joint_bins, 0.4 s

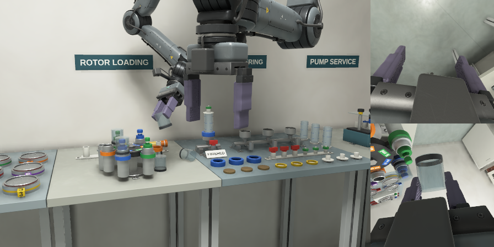R joints 4 50 -106 108 67 -25 -124, 194 -186 220, 72 22 -66, -3 96 28, 45. L joints 13 2 4 87 6 -100 -10, 505 294 301, 0 0 -100, 0 -100 0, 94. Torso joints 756. Base. Camera 957 655 394, -71 -68 -18, -69 72 0

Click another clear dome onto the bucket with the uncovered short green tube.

146 135 118 114 120 146 99 91 128 128 128 128 128 128 128 255 128 128 128 128
